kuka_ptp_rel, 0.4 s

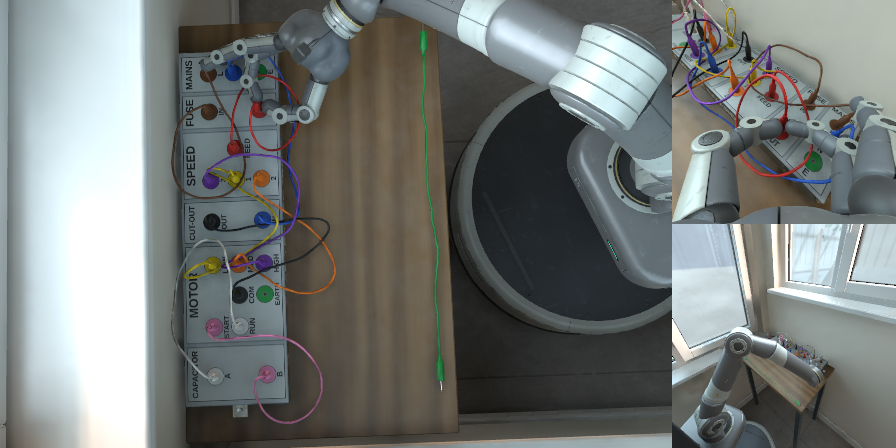R joints 26 27 -34 110 68 79 -66, 589 -355 71, 85 19 -48, 29 -95 13, 3, tips 0 -15 159, 30 94 176, 0 12 163, -30 95 176. Torso joints 507. Base. Camera 614 12 1373, -4 -11 -99, -90 43 -1

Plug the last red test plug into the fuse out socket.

PTP_REL {A1 -0.17, A2 -0.51, A3 -0.12, A4 0.28, A5 -0.20, A6 -0.13, A7 0.21}
GRIP(0.0)
